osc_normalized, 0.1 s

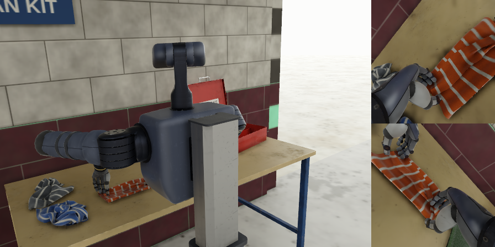R 520 -113 31, 0 0 -100, 97 22 -1, 37, tips 15 21 124, 21 73 125, 4 72 125, -13 73 121, -28 75 109. L 580 101 25, -24 6 -97, -95 21 25, 36, tips 15 -21 124, 21 -72 126, 4 -73 125, -12 -73 121, -28 -75 109. Base. Camera -733 539 697, 79 -56 -25, -58 -81 -4

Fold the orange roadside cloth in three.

[0.000, 0.000, 0.000, 0.000, 0.000, 0.000, 0.24, 0.000, 0.000, 0.000, 0.000, 0.000, 0.000, 0.000, 0.000, 0.000, 0.000, 0.000, 0.000, 0.000, 0.000, 0.000, -0.012, 0.001, 0.000, 0.000, 0.000, 0.000, 0.25, 0.000, 0.000, 0.000, 0.000, 0.000, 0.000, 0.000, 0.000, 0.000, 0.000, 0.000, 0.000, 0.000, 0.000, 0.000, 0.000, 0.000, 0.000]
